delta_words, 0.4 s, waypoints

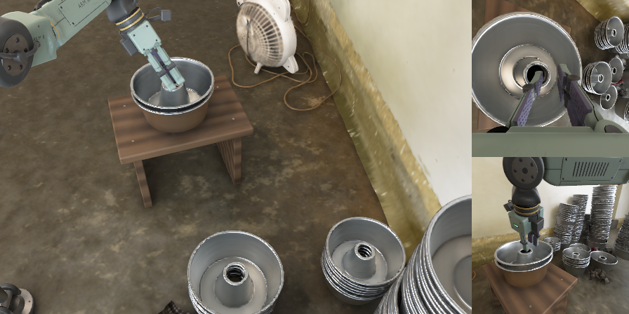R -153 613 826, 47 87 -15, 41 -37 -83, 27. Camera 960, 0 73 68, 100 0 0

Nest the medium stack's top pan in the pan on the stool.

R left 12 up 71 away 7 tipaway 0 open 45
